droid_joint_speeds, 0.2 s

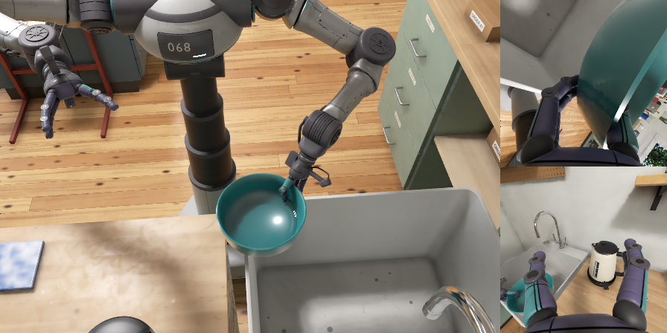R joints 139 64 54 128 22 28 -1, 405 -134 394, 87 48 -7, 48 -87 6, 83, tips 0 -50 96, 8 49 97, -8 49 97. L joints 38 64 123 111 69 46 -11, 355 185 63, 41 -45 -80, 50 -62 60, 0, tips 0 2 91, 8 -7 98, -8 -7 98. Torso joints 427. Camera 883 100 868, -61 2 -79, 6 100 -3

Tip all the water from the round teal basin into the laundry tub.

[0.00, 0.00, 0.00, 0.00, 0.00, 0.00, 0.00, 0.00, 0.000, 0.000, 0.000, 0.000, 0.000, 0.000, 0.000, 0.000, 0.000, -0.15, 0.68, -0.02, -0.20, 1.02, -0.45, -1.00, 1.00, 0.000, 0.000, 0.000, 0.000, 0.000, 0.000, 0.000, 0.000, 0.000, 0.000]
